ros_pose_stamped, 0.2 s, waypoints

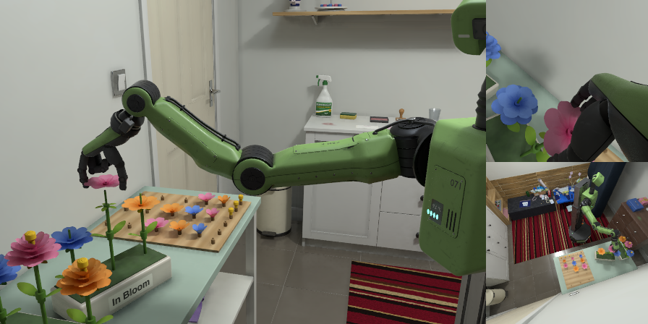R 704 -406 297, -2 -5 -100, 91 -42 0, 50, tips 15 3 124, 15 92 125, 6 43 69, -10 41 61. Base. Camera 643 579 643, -25 -92 -30, -96 26 -1
pose: {position: {x: 0.7036, y: -0.4056, z: 0.2971}, orientation: {x: 0.843, y: 0.537, z: -0.023, w: 0.013}}
gripper: {position: 0.0496}
thumb: {thumb_x: 0.0154, thumb_y: 0.0030, thumb_z: 0.1243}
index: {index_x: 0.0153, index_y: 0.0917, index_z: 0.1253}
middle: {middle_x: 0.0061, middle_y: 0.0434, middle_z: 0.0685}
ring: {ring_x: -0.0101, ring_y: 0.0409, ring_z: 0.0607}
base: {forward: 0.0000, left: 0.0000, turn_left: 0.000}

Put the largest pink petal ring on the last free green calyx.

pose: {position: {x: 0.7057, y: -0.4040, z: 0.2944}, orientation: {x: 0.844, y: 0.536, z: -0.024, w: 0.013}}
gripper: {position: 0.0349}
thumb: {thumb_x: 0.0154, thumb_y: 0.0060, thumb_z: 0.1246}
index: {index_x: 0.0154, index_y: 0.0891, index_z: 0.1258}
middle: {middle_x: 0.0061, middle_y: 0.0434, middle_z: 0.0689}
ring: {ring_x: -0.0101, ring_y: 0.0409, ring_z: 0.0610}
